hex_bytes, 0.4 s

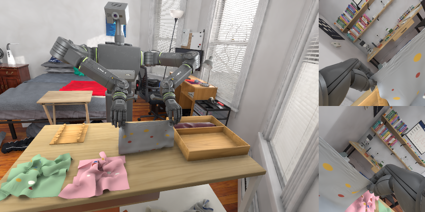R -133 344 604, 5 93 -37, 21 -38 -90, 0, tips 14 41 103, 19 46 107, 4 36 103, -11 38 102, -24 40 92. L 87 344 662, 14 93 -35, -23 37 90, 0, tips 11 -38 104, 19 -41 105, 3 -39 105, -11 -38 102, -23 -40 92. Base. Camera 499, 3 37 93, 100 -8 0

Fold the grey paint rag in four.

81181E9647AE7FB80EFFF8008008008008008008008008008008008008008008008147E99668518057FAFFF800800800800800800800800800800800800800800800800800800
